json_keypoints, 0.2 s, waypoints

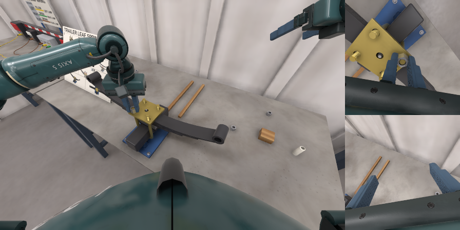R 540 -349 351, 75 12 -65, 14 -99 -2, 98. L 432 136 157, 0 0 -100, -2 100 0, 18. Base. Head 0 48. Camera 108 0 482, 67 0 -74, 0 -100 0
{"right": {"points": [450.2, -363.2, 429.4, 532.0, -290.5, 352.5, 548.4, -407.3, 350.0]}, "left": {"points": [432.6, 136.3, 277.5, 431.6, 155.4, 157.5, 432.4, 117.1, 157.5]}, "base": [0.0, 0.0, 0.000], "head": [-0.001, 0.839]}

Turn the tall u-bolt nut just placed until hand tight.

{"right": {"points": [450.5, -363.1, 429.3, 532.2, -290.5, 352.3, 548.6, -407.2, 349.9]}, "left": {"points": [433.4, 137.2, 277.7, 437.5, 146.5, 157.7, 429.1, 128.0, 157.7]}, "base": [0.3, 0.2, -0.001], "head": [-0.002, 0.836]}
